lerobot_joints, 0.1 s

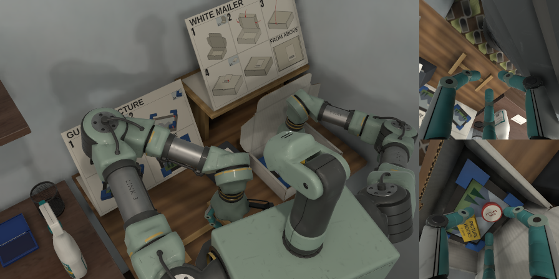R joints 57 50 -66 91 -139 100 168, 518 -313 930, 5 8 -100, 95 32 7, 61, tips 0 -39 146, 33 19 147, -33 19 147. L joints 103 10 -99 140 -114 91 -83, 258 18 1089, 0 0 -100, -100 8 0, 37, tips 0 27 146, 23 -13 147, -23 -13 147. Torso joints 490. Base. Camera -243 284 2056, 61 -26 -75, -40 -92 0
{"right_j1.pos": 57.5, "right_j2.pos": 49.7, "right_j3.pos": -66.4, "right_j4.pos": 91.2, "right_j5.pos": -139.5, "right_j6.pos": 99.9, "right_j7.pos": 167.9, "right_grip.pos": 43, "right_thumb_x.pos": 0.0, "right_thumb_y.pos": -38.9, "right_thumb_z.pos": 146.5, "right_index_x.pos": 33.5, "right_index_y.pos": 19.0, "right_index_z.pos": 146.6, "right_middle_x.pos": -33.2, "right_middle_y.pos": 19.4, "right_middle_z.pos": 146.6, "left_j1.pos": 102.7, "left_j2.pos": 9.8, "left_j3.pos": -98.8, "left_j4.pos": 139.7, "left_j5.pos": -113.9, "left_j6.pos": 91.0, "left_j7.pos": -82.9, "left_grip.pos": 26, "left_thumb_x.pos": 0.0, "left_thumb_y.pos": 26.8, "left_thumb_z.pos": 146.4, "left_index_x.pos": 22.6, "left_index_y.pos": -13.3, "left_index_z.pos": 146.7, "left_middle_x.pos": -22.7, "left_middle_y.pos": -13.0, "left_middle_z.pos": 146.8, "t1.pos": 490.5, "forward.pos": 0.0, "left.pos": 0.0, "turn_left.pos": 0.0}

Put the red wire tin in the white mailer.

{"right_j1.pos": 59.3, "right_j2.pos": 54.4, "right_j3.pos": -71.5, "right_j4.pos": 95.2, "right_j5.pos": -137.0, "right_j6.pos": 97.9, "right_j7.pos": 146.0, "right_grip.pos": 49, "right_thumb_x.pos": 0.0, "right_thumb_y.pos": -42.8, "right_thumb_z.pos": 146.5, "right_index_x.pos": 37.7, "right_index_y.pos": 22.0, "right_index_z.pos": 146.6, "right_middle_x.pos": -37.4, "right_middle_y.pos": 21.4, "right_middle_z.pos": 146.6, "left_j1.pos": 102.7, "left_j2.pos": 9.7, "left_j3.pos": -98.8, "left_j4.pos": 139.8, "left_j5.pos": -113.9, "left_j6.pos": 91.0, "left_j7.pos": -82.8, "left_grip.pos": 21, "left_thumb_x.pos": 0.0, "left_thumb_y.pos": 25.8, "left_thumb_z.pos": 146.4, "left_index_x.pos": 21.6, "left_index_y.pos": -12.3, "left_index_z.pos": 146.7, "left_middle_x.pos": -20.7, "left_middle_y.pos": -12.0, "left_middle_z.pos": 146.8, "t1.pos": 490.5, "forward.pos": 0.0, "left.pos": -0.1, "turn_left.pos": 0.0}
